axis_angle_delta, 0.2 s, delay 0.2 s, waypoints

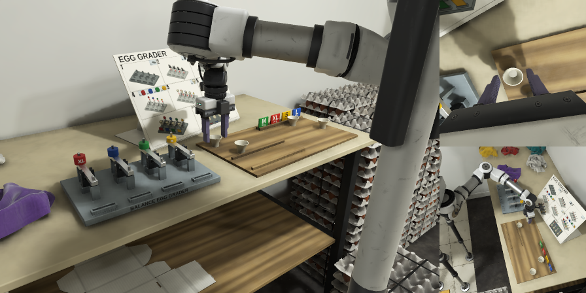R 745 128 43, 0 0 -100, 26 -97 0, 56. Base. Camera -153 518 423, 84 -38 -39, -41 -91 1

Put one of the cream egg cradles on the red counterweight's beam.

position: 0.0 0.0 -0.7; rotation: 0.19 -0.96 0.20 0.1
base: 0.1 0.0 0.0
